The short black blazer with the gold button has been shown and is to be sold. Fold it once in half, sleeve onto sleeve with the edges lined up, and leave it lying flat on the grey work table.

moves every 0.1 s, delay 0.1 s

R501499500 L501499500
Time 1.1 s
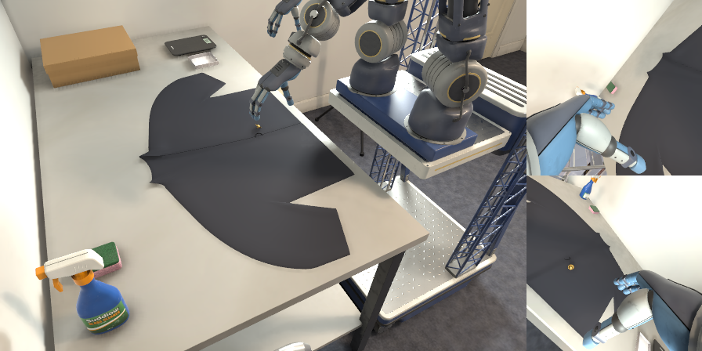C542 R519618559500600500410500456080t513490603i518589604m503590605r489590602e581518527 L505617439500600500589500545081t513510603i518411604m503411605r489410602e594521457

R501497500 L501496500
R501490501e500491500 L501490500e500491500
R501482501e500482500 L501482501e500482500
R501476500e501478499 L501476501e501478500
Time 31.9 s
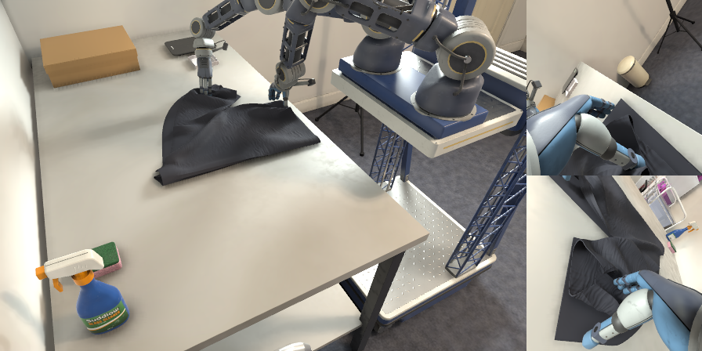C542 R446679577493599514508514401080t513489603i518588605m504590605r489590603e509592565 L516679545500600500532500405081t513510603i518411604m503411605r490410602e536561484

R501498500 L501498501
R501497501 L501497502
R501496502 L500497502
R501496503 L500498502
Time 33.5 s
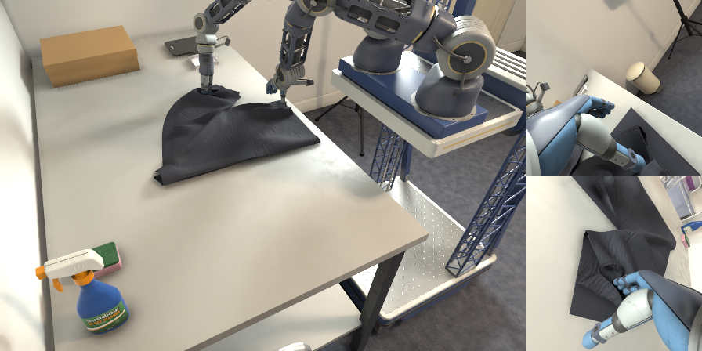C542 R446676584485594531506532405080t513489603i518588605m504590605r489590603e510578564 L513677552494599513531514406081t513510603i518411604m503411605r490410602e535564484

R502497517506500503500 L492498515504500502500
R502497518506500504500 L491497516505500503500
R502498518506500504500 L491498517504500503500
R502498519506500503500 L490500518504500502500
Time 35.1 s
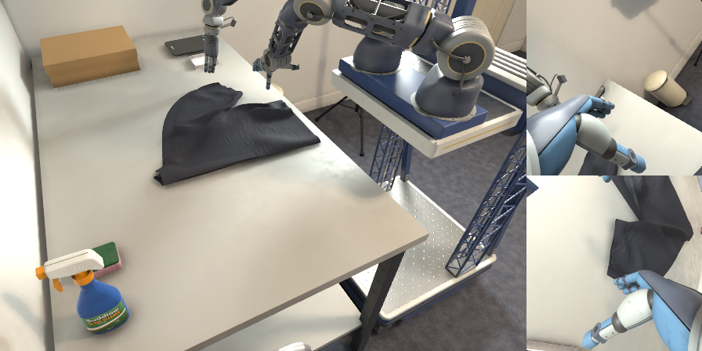C542 R449661606478587543503545411080t513489603i518588605m504590605r489590603e516569570 L501663572488596524530527409081t513510603i518411604m503411605r490410602e535563485

R512462480489500495500 L513464479494500497500
R513466477491500495500 L513468476495500497500
R513472477493500496500 L513473477496500498500
R512478478495500497500 L513478478
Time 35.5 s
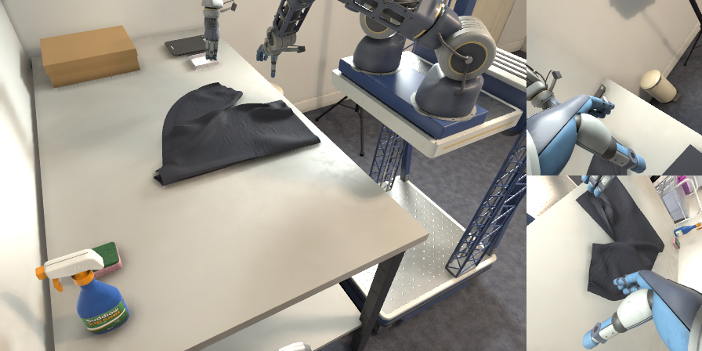C542 R453646596485594530506531405080t513489603i518588605m504590605r489590603e519557568 L506648562492598516532518407081t513510603i518411604m503411605r490410602e540547478

R511483481497500498500 L511483481499500499500
R509488484 L509487485
R506493491 L506493491
hold
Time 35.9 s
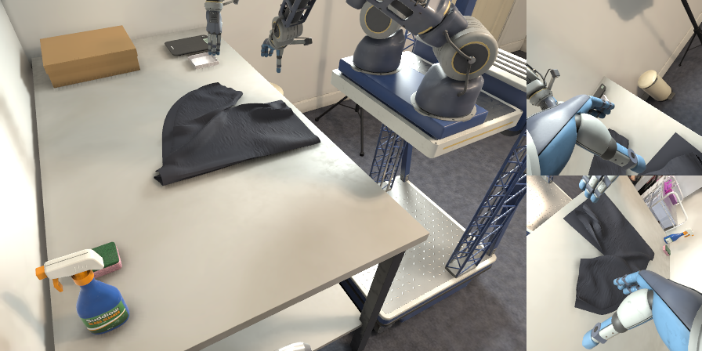C542 R457640588487596526506527404080t513489603i518588605m504590605r489590603e521550566 L510642555493599514532516406081t513510603i518411604m503411605r490410602e543541472

hold
hold
hold
hold
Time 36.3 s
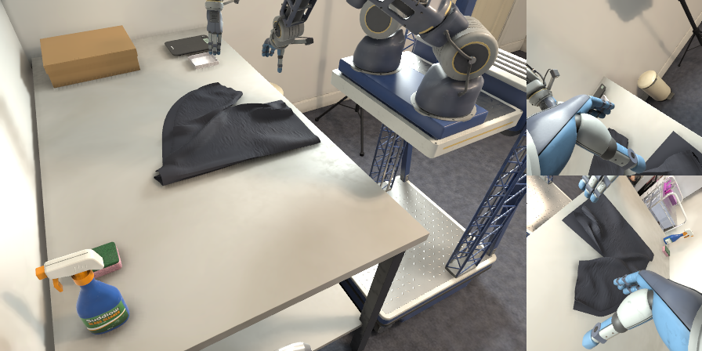C542 R457640588487596526506527404080t513489603i518588605m504590605r489590603e521550566 L510642554493599514532516406081t513510603i518411604m503411605r490410602e543541472

hold
R502499499
hold
hold
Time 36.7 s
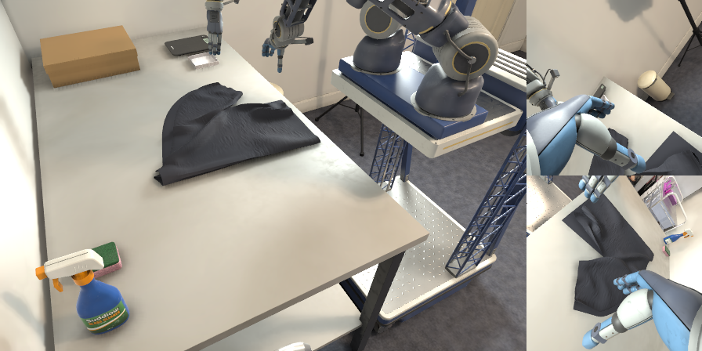C542 R457640588487596526506527404080t513489603i518588605m504590605r489590603e521549566 L510642554493599514532516406081t513510603i518411604m503411605r490410602e543541472

hold
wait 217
R498501491499500501500t500503501i500497501m500495500r500497499 L502503500
R495505480t500505501i500495500m500494500r500495500 L503507501500501501500
R492508471499500501500i500495500m500494500 L504510501500502501500
